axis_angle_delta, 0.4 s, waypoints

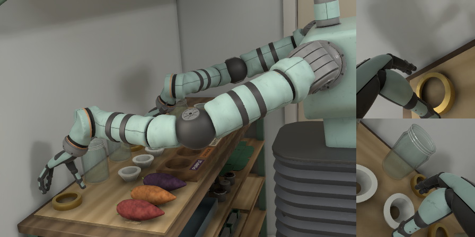R 567 68 69, -1 0 -100, 98 -18 -1, 81, tips 12 -8 104, 18 86 105, 4 86 105. L 670 422 59, 0 0 -100, -94 -34 0, 81, tips 12 11 103, 18 -87 105, 3 -90 106. Base. Camera -17 1247 539, 37 -88 -30, -93 -36 -9

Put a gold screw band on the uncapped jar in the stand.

right position: -0.1 0.1 -2.1; thumb: 0.1 0.2 0.0; index: 0.0 -0.2 0.0; middle: 0.0 0.0 0.0
left position: 0.0 0.0 0.0; thumb: 0.0 0.0 0.0; index: 0.0 -0.2 0.0; middle: 0.0 0.0 0.0
base: 0.0 0.0 0.0
